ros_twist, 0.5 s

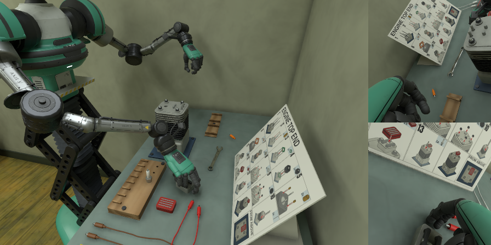R 591 -148 18, 2 -1 -100, 91 -41 2, 73, tips 15 3 124, 23 91 125, 6 91 125, -10 40 67, -21 39 60. L 491 311 278, -1 2 -100, -77 64 2, 10, tips 18 -29 106, 17 -64 108, 7 -44 74, -10 -40 66, -22 -39 59. Base. Camera 747 -676 582, -25 83 -49, 96 28 -1

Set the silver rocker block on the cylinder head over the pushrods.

right_twist: {linear: {x: 0.000, y: 0.000, z: 0.000}, angular: {x: 0.00, y: 0.00, z: 0.00}}
right_gripper: {position: 0.054}
right_thumb: {thumb_x: 0.000, thumb_y: 0.021, thumb_z: 0.000}
right_index: {index_x: 0.000, index_y: -0.020, index_z: 0.000}
right_middle: {middle_x: 0.000, middle_y: -0.018, middle_z: 0.000}
right_ring: {ring_x: 0.000, ring_y: 0.000, ring_z: 0.000}
right_little: {little_x: 0.000, little_y: 0.000, little_z: 0.000}
left_twist: {linear: {x: 0.000, y: 0.000, z: 0.000}, angular: {x: 0.00, y: 0.00, z: 0.00}}
left_gripper: {position: 0.010}
left_thumb: {thumb_x: 0.000, thumb_y: 0.000, thumb_z: 0.000}
left_index: {index_x: 0.000, index_y: 0.000, index_z: 0.000}
left_middle: {middle_x: 0.000, middle_y: 0.000, middle_z: 0.000}
left_ring: {ring_x: 0.000, ring_y: 0.000, ring_z: 0.000}
left_little: {little_x: 0.000, little_y: 0.000, little_z: 0.000}
cmd_vel: {linear: {x: 0.000, y: 0.000}, angular: {z: 0.000}}
